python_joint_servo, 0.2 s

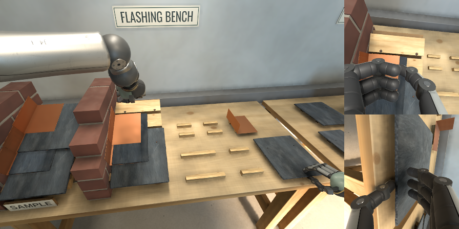R joints -20 93 -47 73 37 21 99, 458 -700 32, 84 11 -53, 53 7 85, 20, tips 0 -20 145, 23 18 147, 0 18 147, -23 18 146. L joints 121 12 -115 83 -58 -9 -110, 742 22 340, 70 -6 -71, -6 -100 2, 0, tips 0 0 145, 23 -11 108, 0 -11 108, -23 -11 108. Torso joints 704. Base. Head -10 35. Camera 141 -19 667, 80 -14 -58, -18 -98 0
right.servo_j([-0.346, 1.615, -0.817, 1.268, 0.649, 0.366, 1.729])
right.gripper.move(0.020)
right.move_thumb(0.000, -0.020, 0.145)
right.move_index(0.023, 0.018, 0.147)
right.move_middle(0.000, 0.018, 0.147)
right.move_ring(-0.023, 0.018, 0.146)
left.servo_j([2.120, 0.203, -2.001, 1.455, -1.015, -0.160, -1.918])
left.gripper.move(0.000)
left.move_thumb(0.000, 0.000, 0.145)
left.move_index(0.023, -0.011, 0.108)
left.move_middle(0.000, -0.011, 0.108)
left.move_ring(-0.023, -0.011, 0.108)
torso.move(0.704)
base.move(0.000, 0.000, 0.000)
head.move(-0.179, 0.619)

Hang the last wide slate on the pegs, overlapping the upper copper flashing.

right.servo_j([-0.296, 1.584, -0.750, 1.264, 0.520, 0.382, 1.666])
right.move_thumb(0.000, -0.019, 0.144)
right.move_index(0.023, 0.019, 0.147)
right.move_middle(0.000, 0.018, 0.146)
left.move_index(0.023, -0.011, 0.109)
left.move_middle(0.000, -0.011, 0.109)
left.move_ring(-0.023, -0.011, 0.109)
head.move(-0.178, 0.620)
